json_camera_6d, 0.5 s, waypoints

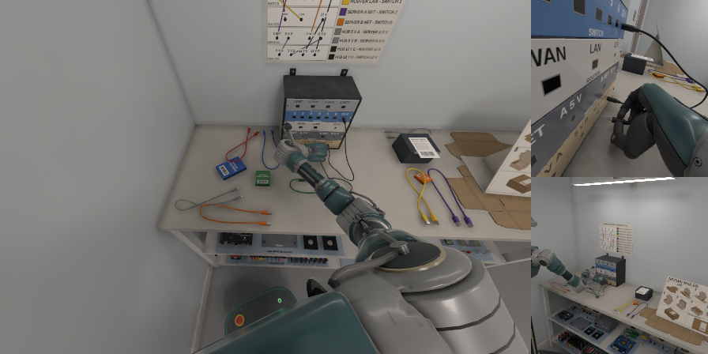R 228 -108 820, 31 6 95, 94 -18 -30, 0, tips 17 35 107, 19 55 108, 7 44 68, -10 41 60, -22 41 54. Base. Camera 632, 0 -57 -82
{"arm": {"position": [0.228, -0.108, 0.820], "rotation": [-0.149, -0.983, 0.111, 0.938, -0.175, -0.298], "gripper": 0.000, "thumb": [0.017, 0.035, 0.107], "index": [0.019, 0.055, 0.108], "middle": [0.007, 0.044, 0.068], "ring": [-0.010, 0.041, 0.060], "little": [-0.022, 0.041, 0.054]}, "base": [0.000, 0.000, 0.000]}

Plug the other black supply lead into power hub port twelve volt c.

{"arm": {"position": [0.229, -0.119, 0.826], "rotation": [-0.103, -0.992, 0.073, 0.935, -0.121, -0.332], "gripper": 0.000, "thumb": [0.018, 0.044, 0.103], "index": [0.021, 0.047, 0.104], "middle": [0.006, 0.044, 0.067], "ring": [-0.010, 0.042, 0.060], "little": [-0.021, 0.041, 0.053]}, "base": [0.000, 0.000, 0.000]}
